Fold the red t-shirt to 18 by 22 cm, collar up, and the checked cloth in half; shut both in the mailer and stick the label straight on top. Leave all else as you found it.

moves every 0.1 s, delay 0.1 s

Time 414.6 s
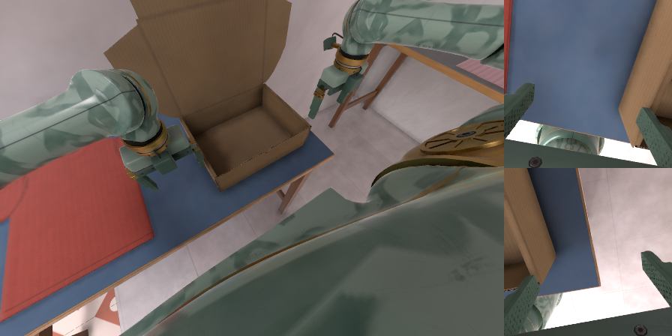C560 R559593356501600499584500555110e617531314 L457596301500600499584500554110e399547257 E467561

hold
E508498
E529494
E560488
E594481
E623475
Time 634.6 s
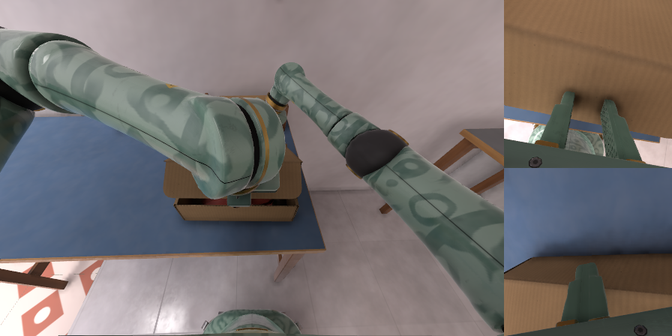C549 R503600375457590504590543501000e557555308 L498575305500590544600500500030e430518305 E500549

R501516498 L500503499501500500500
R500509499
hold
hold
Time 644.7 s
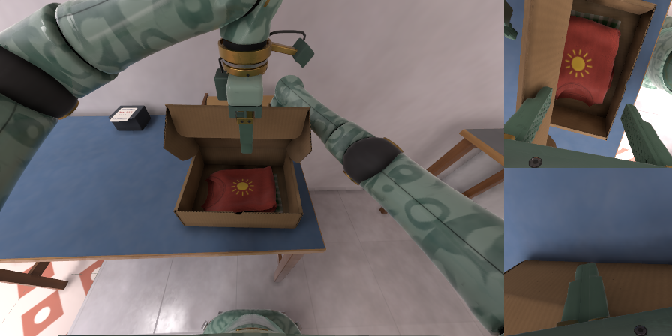C549 R503606372456590497590544500000e557558307 L500555323500600508500508400075e432522307 E500549

hold
hold
R501504508505503499500 L502502497
R503504509502503499500 L501502492
R508502511502502500500 L500502489
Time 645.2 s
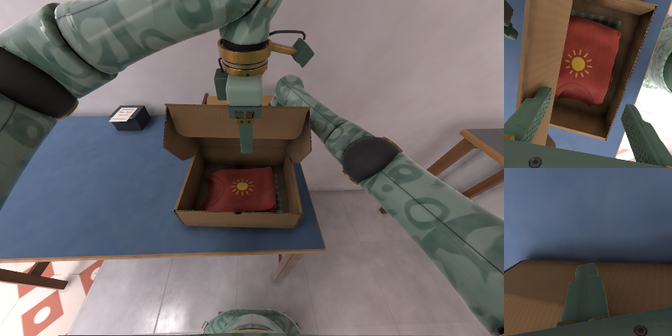C549 R503606372456590496590544500000e556557308 L500555323500600508500508400077e431522307 E500549

R514499511502502502500 L500501489
R521496511502502503500 L499502489
R527495510502501503500 L498502490
R531494509502500504500 L497502492499500500497
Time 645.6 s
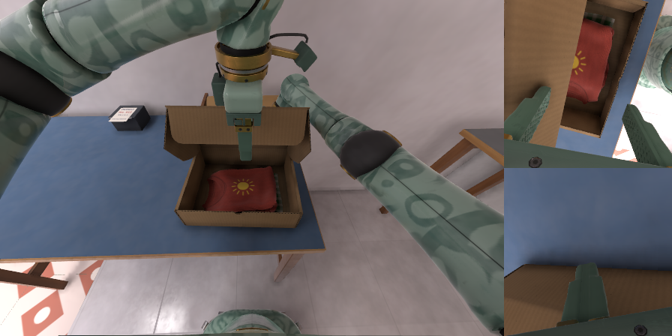C549 R509606375454589497589546498000e555554308 L500555319500600509499509400078e430521306 E500549

R532494506501500505500 L497501494
R531493504501501505500 L498501496
R531491502501501505500
R530489499501501506500
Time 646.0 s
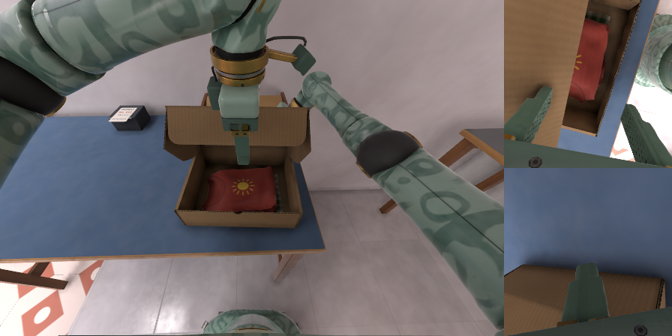C549 R522604378449586499586551498000e564555308 L499556316500600508499508400075e428521306 E500549

R532489496501500506500e536508494
R531487494502500507500e537508492
R530486492502500507500
R526486490501500507500
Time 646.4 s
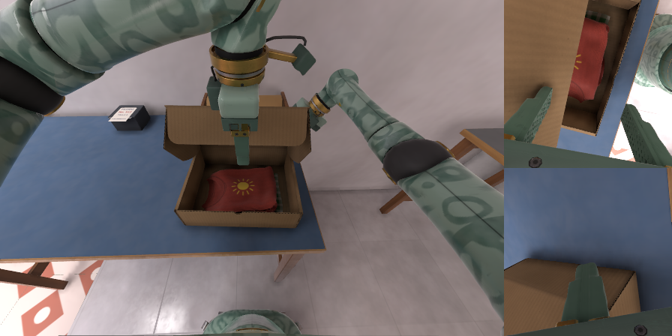C549 R534599377442581501581559499000e579558305 L499555316500600508499508400075e428520306 E500549

R521487489500500506500
R516487488500500505500
R513487486500500504500
R511488482500500504500
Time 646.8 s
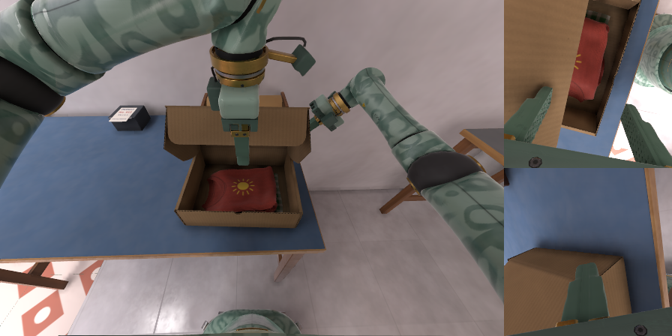C549 R544594373435576503576565499000e590561301 L499556316500600508499508400075e428520306 E500549

R510488479499500504500
R509489476499499503500
R508489473499499503500
R507488470
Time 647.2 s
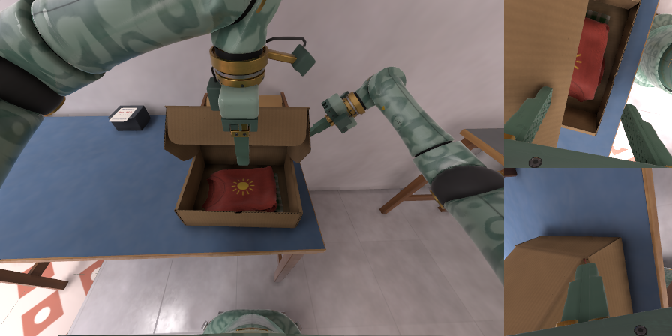C549 R548589365431572503572569499000e600565295 L499556316500600508499508400075e428520306 E500549

R507488468499500502500
R506489468499500502500
R504491469
R502493474
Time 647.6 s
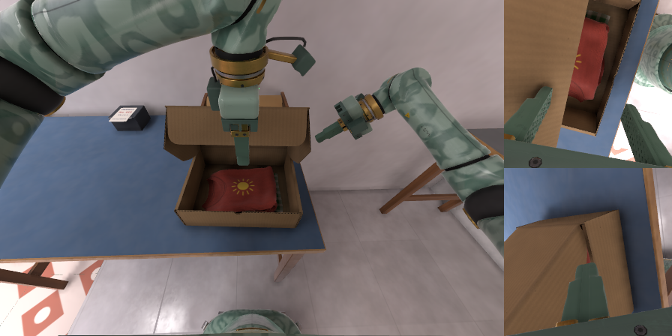C549 R551585354429571503571571498000e612566286 L499556316500600508499508400075e428520306 E500549

R501495481500499501500 L500500500500500500500
R500497490
hold
hold
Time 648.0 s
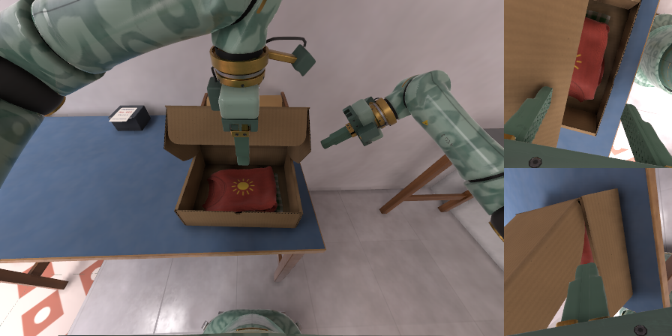C549 R552582345428570502570572499000e617567280 L499556316500600508499508400075e428520306 E500549

hold
B496500500
B484499499
B471499499
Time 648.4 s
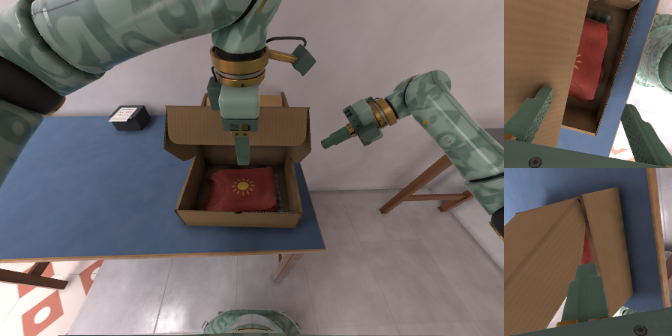C549 R552582345428570502570572498000e617566280 L499556316500600508499508400075e428520305 E500549

L500499494 B466499499
B473499499
B486499499
hold
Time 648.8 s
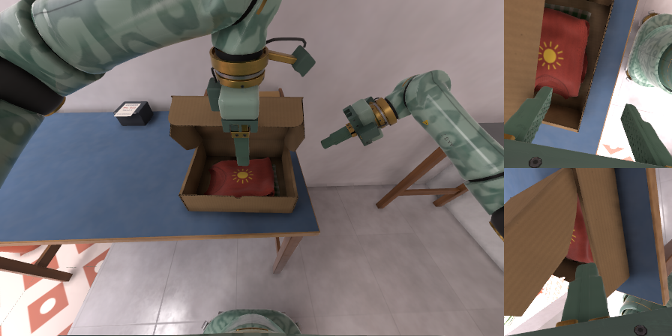C548 R552581345428570502570572499000e617567282 L499556316500600509499509400075e428521307 E500549

hold
hold
hold
hold
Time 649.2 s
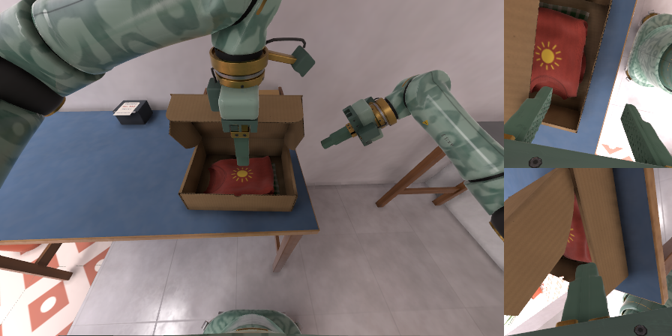C549 R552582345428570502570572499000e617566280 L499556316500600508499508400075e428521306 E500549

hold
hold
hold
R497499500500500501500 L500494497
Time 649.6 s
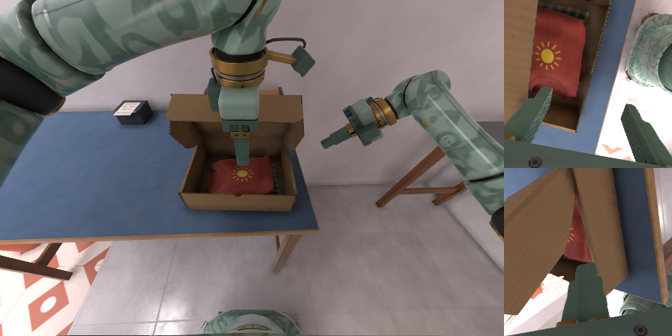C549 R552582345428570502570572499000e617566280 L499556316500600508499508400075e428521306 E500549

R495499501500500502500 L500489496
R492498501500500502500 L500484496
R490497501500500503500 L500480497500500500503
R488497501500500504500 L499477500
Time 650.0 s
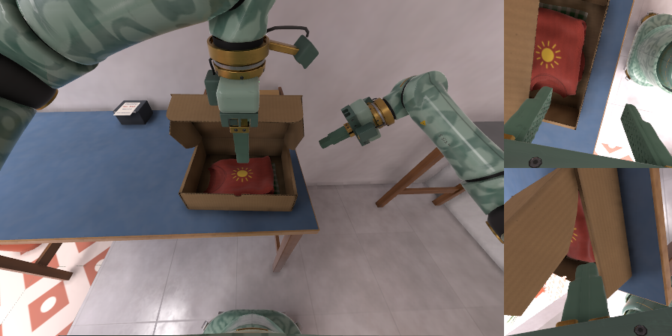C549 R550582345427568502568573498000e616567281 L499552315500600508499508400075e428517305 E500549

R488497501500500504500 L498476504500500500508
R489497502500500504500 L497477510
R489497502500500504500 L497480516500500500515
R489497501500499503500 L498488522
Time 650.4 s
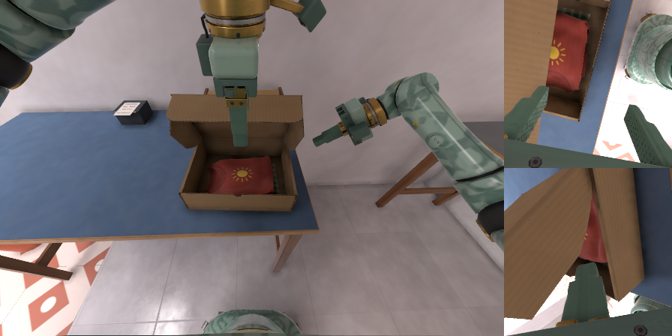C549 R545581346423564502564577498000e614569282 L498542317500600508499508400083e429510303 E500549

R490498501501499503500 L499495524499500500508
R492498502501500503500 L499500527
R492498501500500503500 L499502529499500500508e510500502
R493497501500500502500 L500502529499500500500
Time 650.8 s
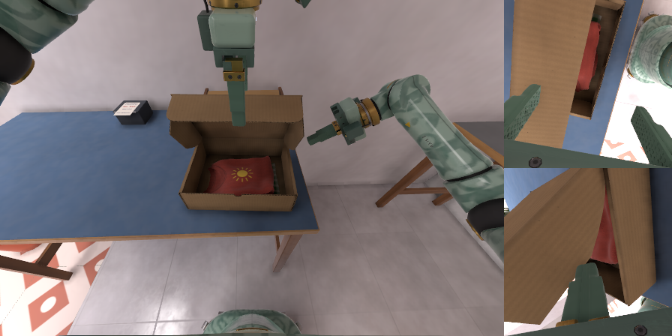C549 R541580347420561501561580499000e612570283 L497540327500600506499506400098e432509303 E500549

R493498501500500502500 L500502526499500500504
R493498501500500502500 L500504519
R493498501500500503500 L500507514500500500500
R493497500 L500513509
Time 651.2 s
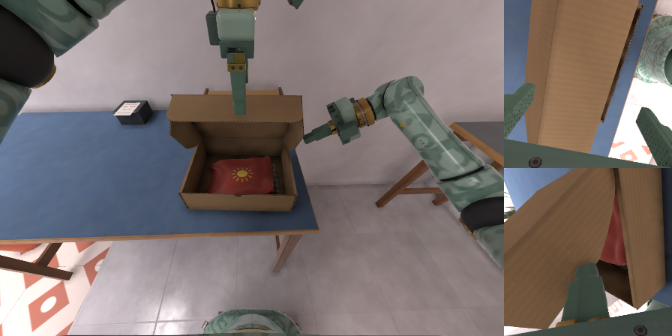C549 R538579347419558501558581499000e610571284 L497541337500600504499504400110e436511304 E500549

R494498500500500502500 L500519506
R494498501500500502500 L500523504
R495499501500500502500 L500524503
R496498500 L500521501
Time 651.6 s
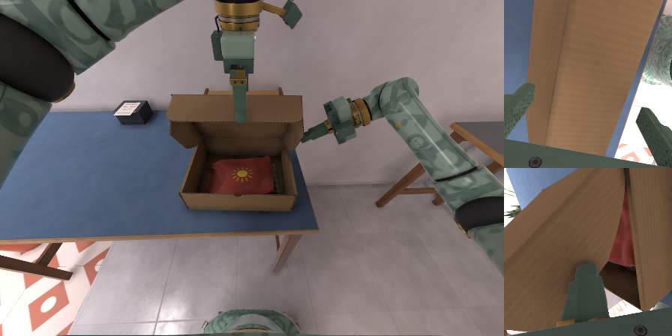C549 R535579348417555501555583499000e609572285 L497549341500600504499504400110e436516306 E500549

R497498499500500501500 L500516500
L500508499
L500503499
hold
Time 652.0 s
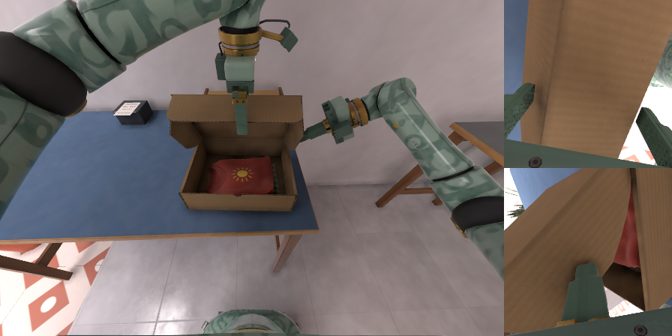C549 R534578348416554501554584499000e608572285 L497556341500600504499504400110e435521307 E500549

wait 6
R498500499
R496500499 L500500498
R494500498 L500501497
R494500498 L499501497
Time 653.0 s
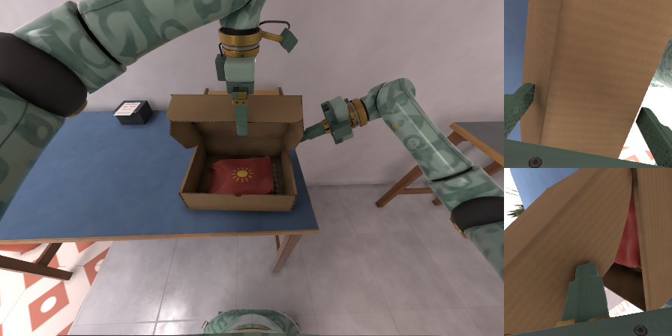C549 R533579348416554501554584499000e608572285 L497556341500600504499504400110e435522307 E500549

R494501499 L499501496
R495502498 L499502495
R498502497 L500503494
R499502497 L500503494
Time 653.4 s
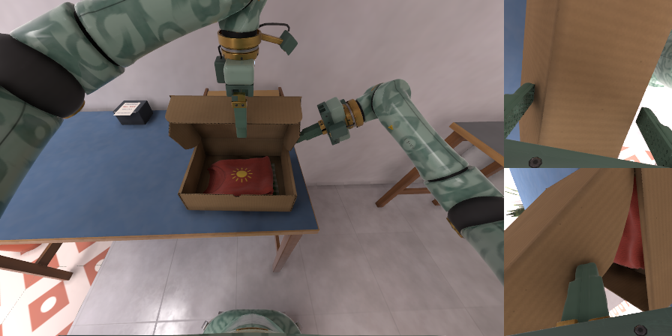C549 R531579347416554501554584499000e607573285 L497556340500600505499505400110e434522307 E500549

R500499500 L500499500
hold
hold
hold
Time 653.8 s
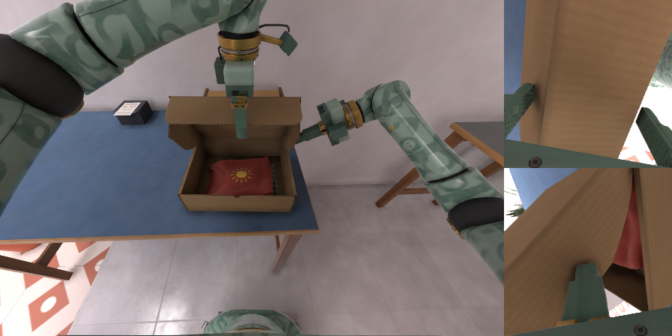C549 R531579347416554501554584499000e607573285 L497557340500600505499505400110e434522307 E500549

hold
hold
R504498499 L496493499
R508496499 L492487500
R512494499 L487482500
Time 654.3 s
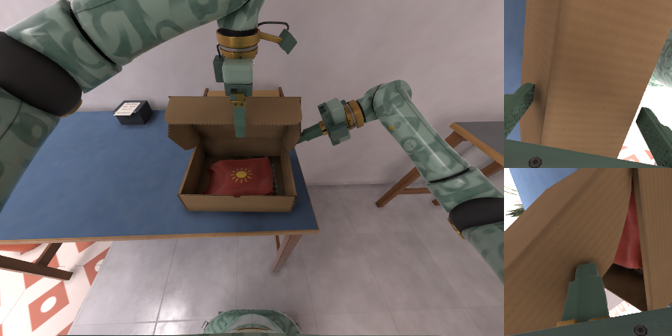C549 R532579347416554501554584499000e608573285 L496555340500600504499504400110e433521307 E500549

R513494499500500500510 L483482500
R510491501498500500509 L478486501500500499500
R505488503495500500510 L474493500500500498496
R501485507491499500500 L470497500500500497500
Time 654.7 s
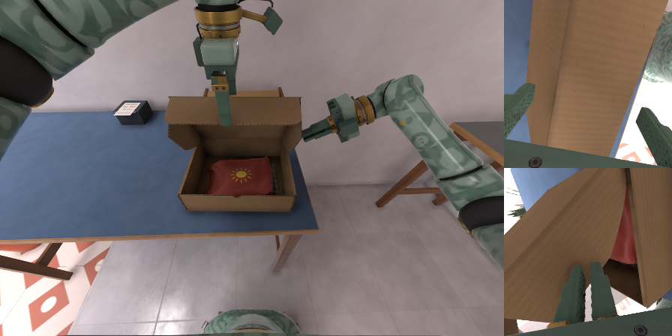C549 R537576348416554500554584497008e610571285 L488549340501600504499504400110e428517305 E500549

R500482509487499500515 L468498500499500497495
R500479512483500500500 L467498499499500496500
R500479513481500500510 L467498499499500495500e469513492
R499480513481499500500 L467498499499500493500e468514490
